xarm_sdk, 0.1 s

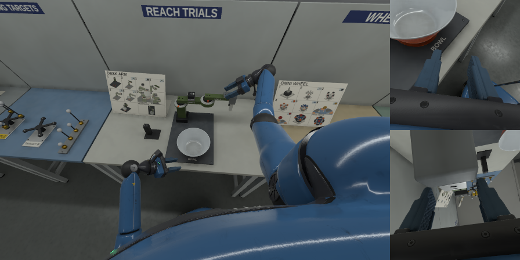R 658 -423 259, 32 71 -63, -91 41 0, 62. L 395 -28 112, 5 -82 -57, -100 -6 0, 40. Base. Camera 99 -24 811, 55 -19 -82, -33 -94 0
right.set_servo_cartesian([657.9, -423.4, 259.1, -179.7, 51.0, -113.7])
right.set_gripper_position(559)
left.set_servo_cartesian([395.0, -27.9, 112.0, -179.6, -55.1, -86.6])
left.set_gripper_position(360)
base.move(0.0, 0.0, 0.0)

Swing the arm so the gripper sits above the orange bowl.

right.set_servo_cartesian([657.7, -421.5, 253.4, -179.6, 50.9, -113.7])
right.set_gripper_position(197)
left.set_servo_cartesian([394.8, -27.9, 112.1, -179.6, -55.1, -86.7])
base.move(0.1, 0.1, 0.0)
